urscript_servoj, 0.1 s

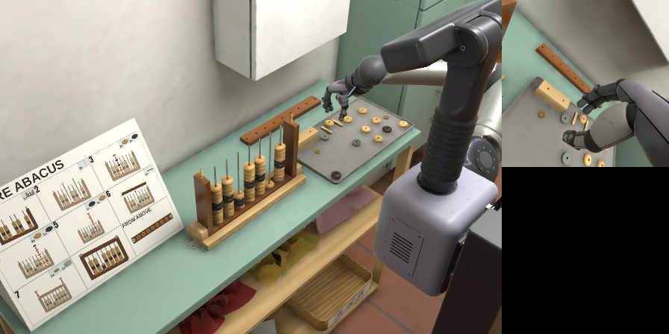R joints 134 79 48 121 -112 -65 57, 482 -274 167, 0 1 -100, 98 -18 0, 35, tips 12 16 105, 20 63 105, 6 63 105, -8 34 55. Torso joints 720. Base. Camera -266 753 1086, 54 -52 -66, -69 -72 0
servoj([2.3381, 1.3715, 0.8451, 2.1032, -1.9610, -1.1266, 0.9905])
rq_move(144)
set_thumb([0.012, 0.016, 0.105])
set_index([0.020, 0.063, 0.105])
set_middle([0.006, 0.063, 0.105])
set_ring([-0.008, 0.034, 0.055])
set_torso([0.720])
set_base([0.000, 0.000, 0.0000])

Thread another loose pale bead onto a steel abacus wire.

servoj([2.3186, 1.5416, 0.7853, 2.0833, -2.0696, -1.0884, 0.8995])
set_ring([-0.008, 0.034, 0.054])
set_base([0.000, 0.000, 0.0003])
